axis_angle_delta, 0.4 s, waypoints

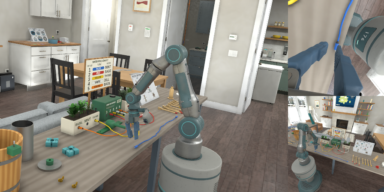R 361 29 64, -19 3 -98, -98 4 19, 24. Base. Camera -337 1434 743, 42 -87 -25, -88 -45 11

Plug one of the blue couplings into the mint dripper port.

position: -1.3 0.2 -2.3; rotation: 0.06 0.84 0.54 5.1
base: 0.0 0.0 0.0
